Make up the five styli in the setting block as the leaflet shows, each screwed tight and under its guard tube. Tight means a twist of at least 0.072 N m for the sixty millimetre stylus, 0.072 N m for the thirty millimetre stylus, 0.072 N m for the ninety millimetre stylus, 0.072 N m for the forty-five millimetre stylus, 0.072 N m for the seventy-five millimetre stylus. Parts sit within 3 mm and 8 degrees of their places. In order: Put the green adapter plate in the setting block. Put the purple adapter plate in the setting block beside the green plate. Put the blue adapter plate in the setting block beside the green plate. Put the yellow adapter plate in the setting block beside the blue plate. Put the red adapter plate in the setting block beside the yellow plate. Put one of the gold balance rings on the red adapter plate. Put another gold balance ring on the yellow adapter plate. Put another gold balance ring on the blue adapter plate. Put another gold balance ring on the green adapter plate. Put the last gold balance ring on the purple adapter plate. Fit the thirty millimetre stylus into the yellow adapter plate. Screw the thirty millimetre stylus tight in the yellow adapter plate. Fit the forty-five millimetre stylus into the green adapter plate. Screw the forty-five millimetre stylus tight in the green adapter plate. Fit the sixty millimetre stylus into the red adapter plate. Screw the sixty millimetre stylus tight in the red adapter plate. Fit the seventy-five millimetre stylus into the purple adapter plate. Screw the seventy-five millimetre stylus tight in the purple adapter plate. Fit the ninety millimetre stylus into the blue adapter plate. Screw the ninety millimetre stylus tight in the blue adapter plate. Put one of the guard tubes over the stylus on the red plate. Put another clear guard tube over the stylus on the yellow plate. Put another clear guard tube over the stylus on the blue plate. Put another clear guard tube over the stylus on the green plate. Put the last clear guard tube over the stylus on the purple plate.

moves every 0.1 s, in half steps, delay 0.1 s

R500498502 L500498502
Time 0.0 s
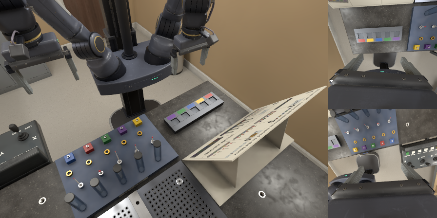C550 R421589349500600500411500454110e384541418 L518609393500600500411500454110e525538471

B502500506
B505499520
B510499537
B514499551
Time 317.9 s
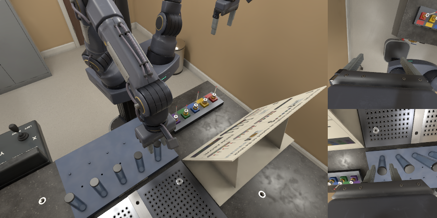C550 R491639329500600500419500442034e450546387 L562609465500600500426500432110e515539527

hold
hold
R500496502
R500478502
R502458507
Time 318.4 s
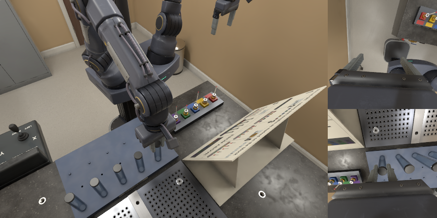C550 R491638329500600500419500442025e450545387 L562609465500600500426500432110e515539527

R521448530
R542444554
R553450569
R561456577
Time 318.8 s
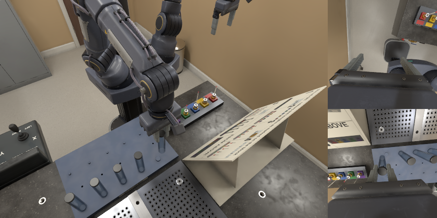C550 R497627337500600500419500442025e448542393 L562609465500600500426500432110e515539527

R563464579
R563466577500500500500
R561466577
R563466579e526498535
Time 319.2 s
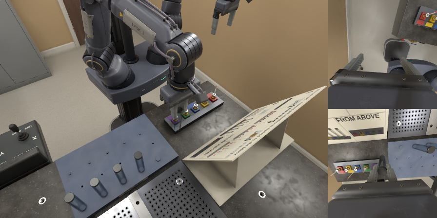C550 R511619354500600500419500442025e451540400 L562609465500600500426500432110e515539527

R563464579
R563464579
R563466579
R563466579
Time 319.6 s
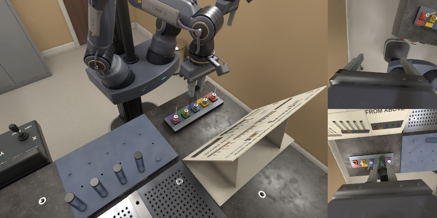C550 R526612371500600500419500442025e458540408 L562609465500600500426500432110e515540527

R561466577
R563468579
R563474579
R561486577
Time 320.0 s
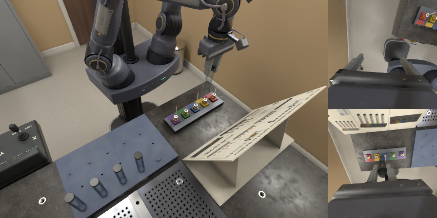C550 R540605388500600500419500442025e467543414 L562609465500600500426500432110e515540527

R555512569
R542538554
R523546531
R507538512
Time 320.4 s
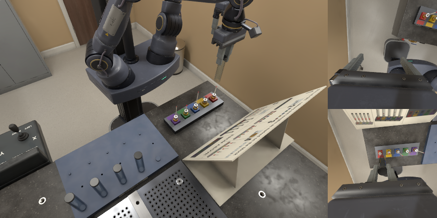C550 R551609401500600500419500442025e475548418 L562609465500600500426500432110e515540527

R499522504
R496508501
hold
R496500499
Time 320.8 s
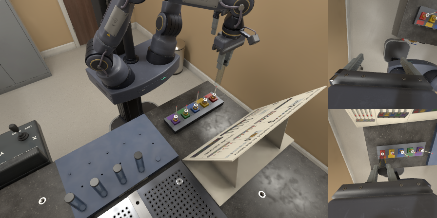C550 R552614402500600500419500442025e475548419 L562609465500600500426500432110e515540527

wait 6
R496498499
hold
hold
hold
R496518499
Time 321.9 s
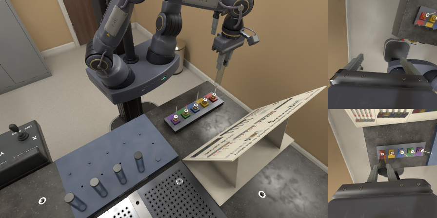C550 R552614402500600500419500442025e475548418 L562609465500600500426500432110e515540527

R496540499
R496558499
R496568501
R498556501e513508507
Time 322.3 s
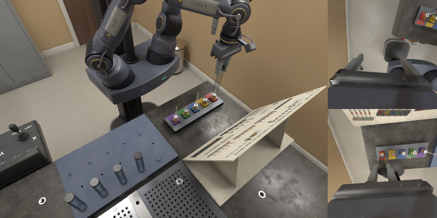C550 R552624402500600500419500442025e477549418 L562609465500600500426500432110e515540527

R498538500
R498526500
R496518501
R496514501
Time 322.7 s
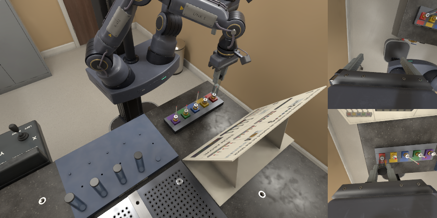C550 R552632402500600500419500442025e479550419 L562609465500600500426500432110e515540527

R498512500
R498508500
hold
hold
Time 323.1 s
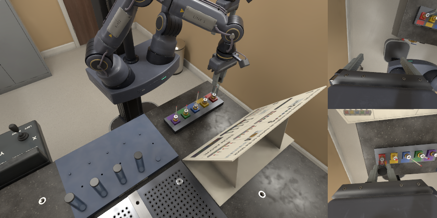C550 R552635402500600500419500442025e479550419 L562609465500600500426500432110e515540527

R498500501500500500510
hold
hold
hold
hold
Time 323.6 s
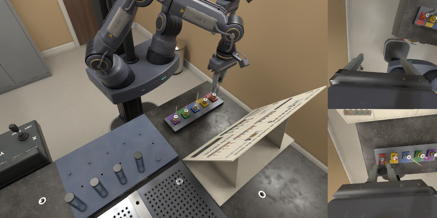C550 R552635402500600500419500442035e479551419 L562609465500600500426500432110e515540527

R496498499
R496486499
R498464500
R495438497500500500504
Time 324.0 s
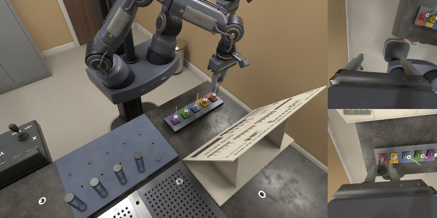C550 R551633402500600500419500442035e478550419 L562609465500600500426500432110e515540527

R488414489
R472412472
R449428448
R433458428
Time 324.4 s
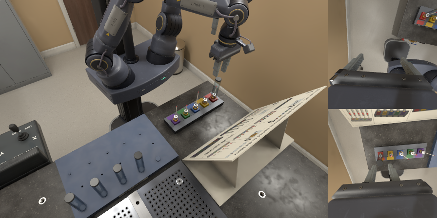C550 R548616398500600500419500442039e471545416 L562609465500600500426500432110e515540527

R426482418
R422500417
R422508417
R422510417
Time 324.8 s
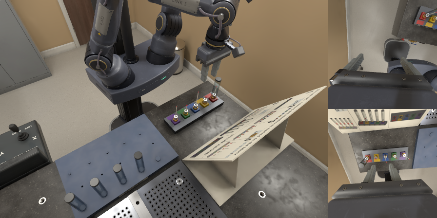C550 R532613380500600500419500442039e459540409 L562609465500600500426500432110e515540527

R424510417
R424510417
R424510417e466496477
R423510419e470498478
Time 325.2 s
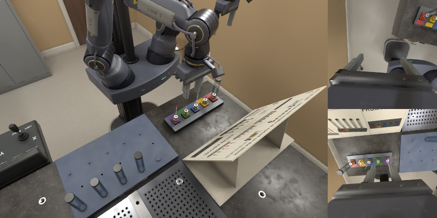C550 R515616361500600500419500442039e450539402 L562609465500600500426500432110e515540527

R423510419e473500475
R422510417e476504471
R424510417e480506472
R424510417
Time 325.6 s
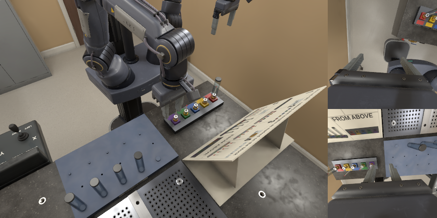C550 R498618343500600500419500442039e445540396 L562609465500600500426500432110e515540527

R425512420
R429518423
R430528425
R445534441
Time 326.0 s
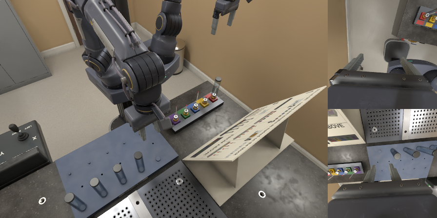C550 R482622326500600500419500442039e443543389 L562609465500600500426500432110e515539527

R467536467
R486528488
R497516497
hold
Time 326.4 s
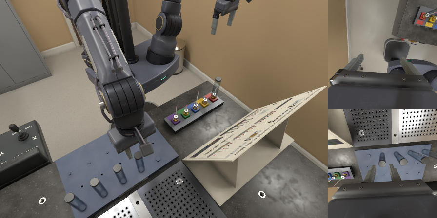C550 R476629319500600500419500442039e443545385 L562609465500600500426500432110e515539527

R500500502
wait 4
R500498502
hold
hold
R500500502
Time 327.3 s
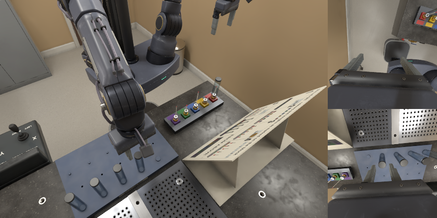C550 R476629319500600500419500442039e443545385 L562609465500600500426500432110e515539527

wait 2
R500518502
R500538502
R498544501
R498536501
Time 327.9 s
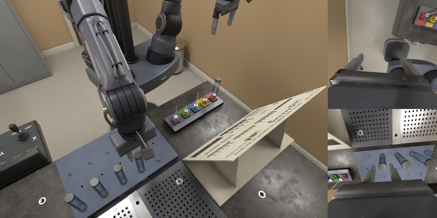C550 R477635319500600500419500442039e445546383 L562609465500600500426500432110e515539527

R500522502
hold
hold
R498498501500500500461
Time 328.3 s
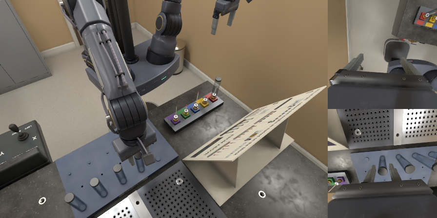C550 R477639319500600500419500442039e445547383 L562609465500600500426500432110e515539527

hold
hold
hold
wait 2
R500496502
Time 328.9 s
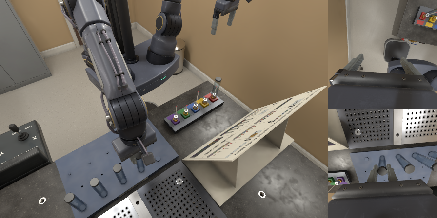C550 R476639319500600500419500442025e445547383 L562609465500600500426500432110e515539527

R500478502
R504458507
R522446528
R540444553
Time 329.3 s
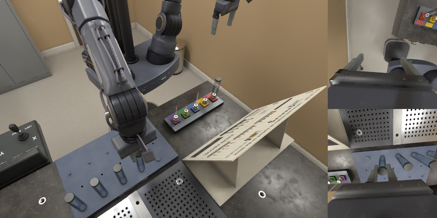C550 R478633320500600500419500442025e444544386 L562609465500600500426500432110e515539527

R555448569
R560456575
R563460577
R563464579e511488538
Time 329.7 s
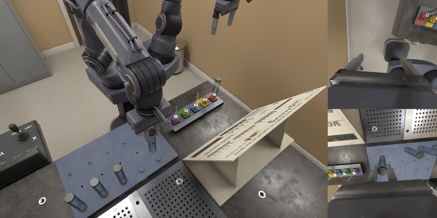C550 R490623335500600500419499442025e443540394 L562609465500600500426500432110e515539527

R565464580
R565464580
R565464578
R564464576
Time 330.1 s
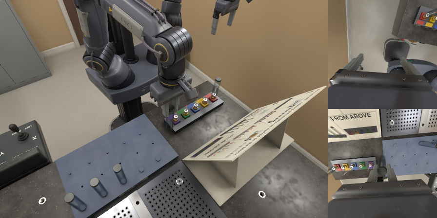C550 R505615352500600500419499442025e447538401 L562609465500600500426500432110e515540527

R563464577
R563464579
R561464577
R563464577
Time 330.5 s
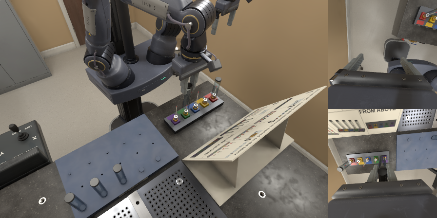C550 R519607369500600500419500442025e452538407 L562609465500600500426500432110e515540527

R563470577
R565480580
R560508573
R551536562
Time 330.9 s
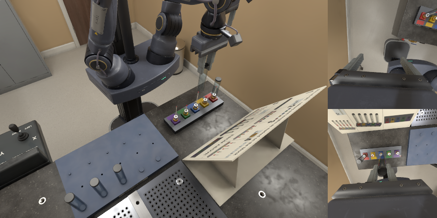C550 R534602386499600500419499442025e462541413 L562609465500600500426500432110e515540527

R533562543500500498500e532512522
R518576525
R507566512
R499544504
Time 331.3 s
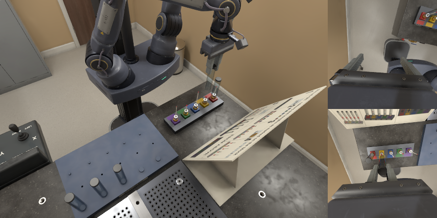C550 R541616394500600500419500442025e467543416 L562609465500600500426500432110e515540527

R496522499
R496510499
hold
hold
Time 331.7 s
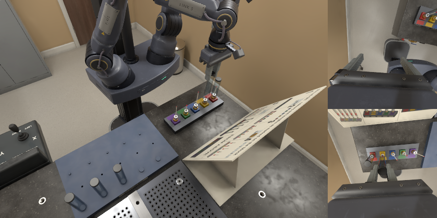C550 R541621394500600500419500442025e468543416 L562609465500600500426500432110e515540527

hold
hold
hold
R496498499
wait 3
R496520499
R496542499
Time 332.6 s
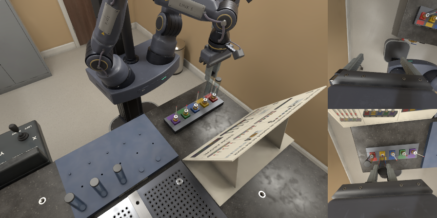C550 R541623394500600500419500442025e468544416 L562609465500600500426500432110e515540527

R498546501
R498540501
R496530499
R496522499
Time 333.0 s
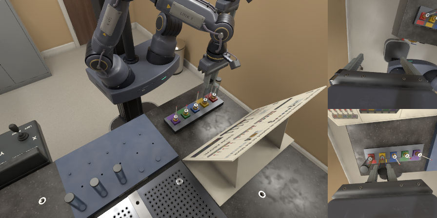C550 R541632394500600500419500442025e471545415 L562609465500600500426500432110e515540527

R498514501
R498514501
hold
hold
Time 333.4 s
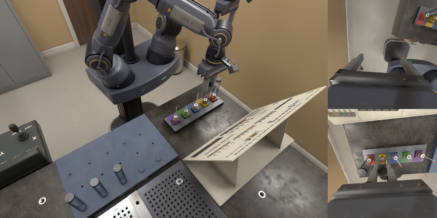C550 R541635394500600500419500442025e471546415 L562609465500600500426500432110e515540527

hold
R498500500500500500510
hold
hold
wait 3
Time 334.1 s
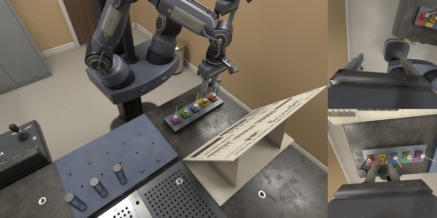C550 R541635394500600500419500442035e472546415 L562609465500600500426500432110e515540527

R496488499
R496468499
R494444499500500500504
R491420494
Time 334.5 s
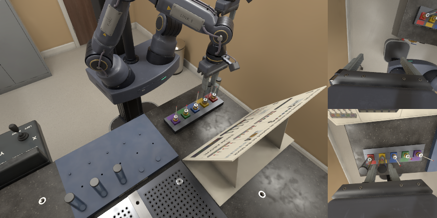C550 R540628394500600500419500442035e469544415 L562609465500600500426500432110e515540527

R477416478
R457426456
R441450438
R430476425
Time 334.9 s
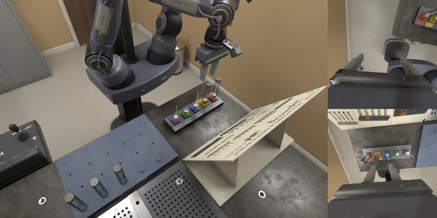C550 R533613385500600500419500442039e460540412 L562609465500600500426500432110e515540527

R427498422
R427508422
R426510424e462492478
R426512424e466494479
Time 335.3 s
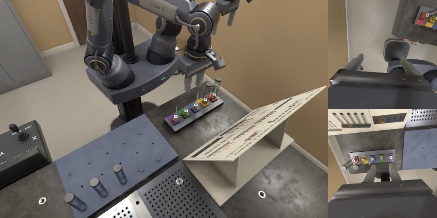C550 R517614368500600500419500442039e450538406 L562609465500600500426500432110e515540527

R427512422e468498478
R427512422
R429510423
R427510422
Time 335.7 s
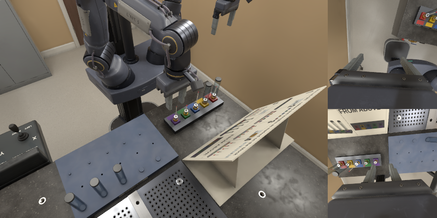C550 R501617351500600500419500442039e444538400 L562609465500600500426500432110e515540527

R427512422
R427512422
R429510423
R427510422
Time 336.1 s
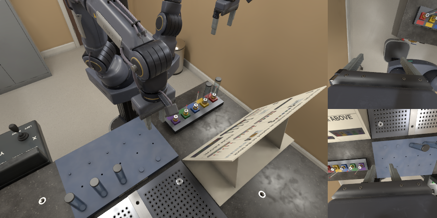C550 R485620334500600500419500442039e440540394 L562609465500600500426500432110e515540527

R428512424
R428514424
R431516427
R433522430
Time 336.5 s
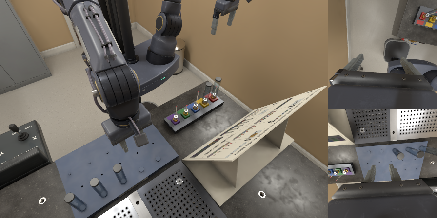C550 R470623317500600500419500442039e439544386 L562609465500600500426500432110e515540527

R448526446
R465528467
R485520486
R497510497
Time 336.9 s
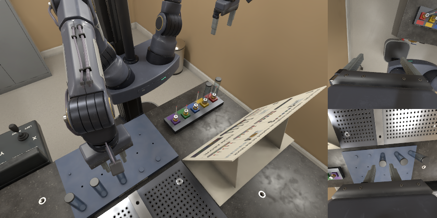C550 R462629309500600500419500442039e440547380 L562609465500600500426500432110e515540527

R500504502
hold
hold
R498498501
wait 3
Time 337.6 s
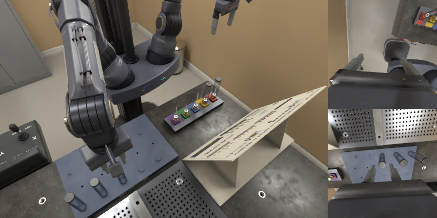C550 R462629309500600500419500442039e440547380 L562609465500600500426500432110e515540527

hold
R501500502
hold
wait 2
R500518502
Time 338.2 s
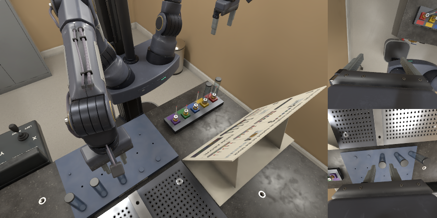C550 R462630309500600500419500442039e440547380 L562609465500600500426500432110e515540527

R499538504e512506493
R499542504e515508491
R500536502
R498520500
